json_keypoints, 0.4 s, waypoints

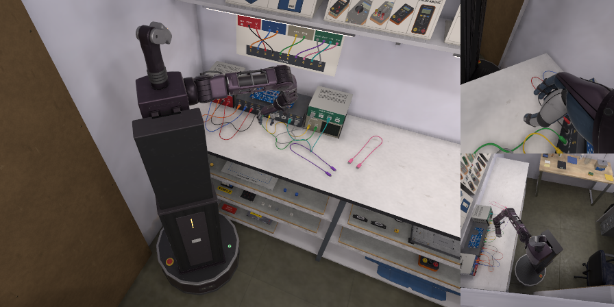R 203 -480 963, -5 5 -100, 43 90 3, 40, tips 13 13 104, 18 66 105, 4 65 105, -10 66 102, -23 68 92. Base. Camera -924 -28 2125, 64 -14 -76, -25 -97 -3
{"arm": {"points": [208.6, -485.8, 1082.3, 190.0, -506.9, 961.8, 216.0, -452.5, 963.3], "thumb": [12.9, 12.8, 104.3], "index": [17.7, 66.1, 105.2], "middle": [3.5, 65.4, 104.9], "ring": [-10.1, 65.6, 101.8], "little": [-23.3, 67.6, 91.8]}, "base": [0.0, 0.0, 0.000]}

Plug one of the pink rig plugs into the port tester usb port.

{"arm": {"points": [207.0, -486.3, 1082.1, 188.9, -508.1, 961.5, 215.3, -452.6, 963.2], "thumb": [12.7, 12.5, 104.4], "index": [17.6, 65.5, 104.8], "middle": [3.5, 65.9, 104.9], "little": [-23.2, 67.4, 91.6]}, "base": [-43.7, -37.3, 0.033]}
